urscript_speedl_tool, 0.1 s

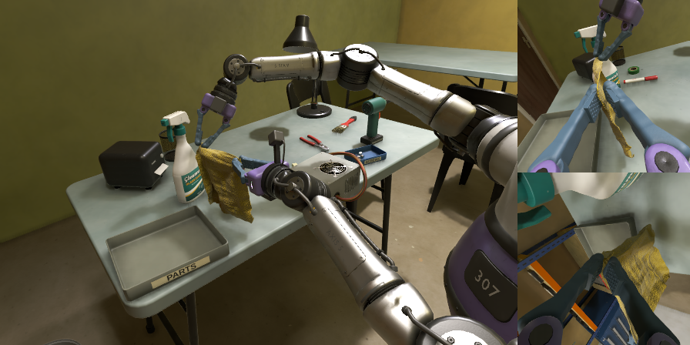R -173 342 804, -48 77 -41, 87 48 -12, 2. L -65 342 669, -60 8 79, 79 0 61, 1. Camera 548, -3 48 88, 100 7 0

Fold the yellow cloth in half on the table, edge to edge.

speedl(in_tool([0.056, 0.061, 0.013, -0.08, 0.10, -0.15]), a=5) # right
rq_move(255) # right
speedl(in_tool([-0.061, 0.048, -0.003, -0.10, -0.05, -0.05]), a=5) # left
rq_move(254) # left
